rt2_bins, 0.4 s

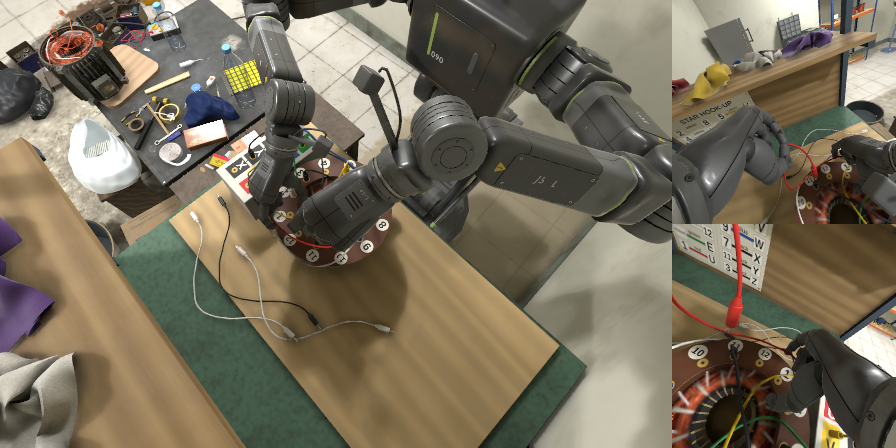R 585 8 191, -3 27 -96, 100 3 -2, 47, tips 15 4 123, 15 89 124, 7 43 74, -10 40 66, -22 39 60. L 594 121 373, 16 -37 -91, -98 0 -17, 0, tips 18 -40 107, 19 -52 108, 6 -45 63, -10 -43 56, -22 -41 51. Base. Camera 687 294 832, -23 -29 -93, -74 67 -2

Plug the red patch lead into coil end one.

0 128 128 128 128 128 128 129 128 128 128 128 128 128 128 128 128 128 128 128 128 128 128 125 122 143 131 121 121 254 128 128 128 128 128 128 128 128 128 128 128 128 128 128 128 128 128 128
